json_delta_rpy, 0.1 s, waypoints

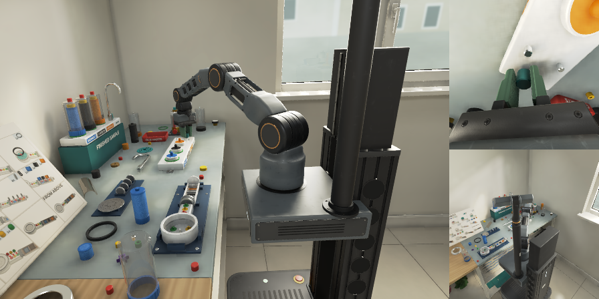R 417 -486 51, 1 0 -100, 81 59 1, 21. Base. Camera 243 775 427, -1 -94 -35, -100 2 -4

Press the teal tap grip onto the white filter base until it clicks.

{"arm": {"position": {"x": 0.3, "y": 0.0, "z": -11.3}, "rotation": {"roll": 0.2, "pitch": 0.0, "yaw": 0.6}, "grip": 0.00}}
